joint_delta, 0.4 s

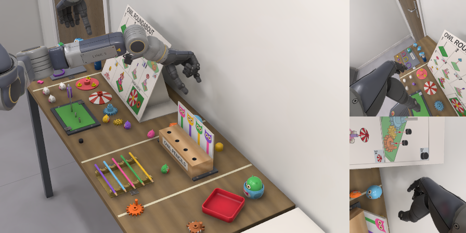R joints -36 73 74 77 -60 -50 -65, 665 -304 166, 14 -62 -77, 97 23 0, 41, tips 15 9 125, 15 85 125, 6 43 74, -10 40 66, -21 39 60. L joints 7 111 -91 71 85 -114 138, 532 57 282, 10 -16 -98, -23 -96 13, 96, tips 15 12 123, 21 -106 124, 4 -106 125, -13 -107 122, -28 -104 102. Torso joints 472. Camera -420 -1349 1093, 57 59 -57, 72 -70 -1

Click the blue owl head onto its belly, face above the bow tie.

R505432529444525577548500t500500500m500501499r500500499l500500500 L501499500502500501501500 T501
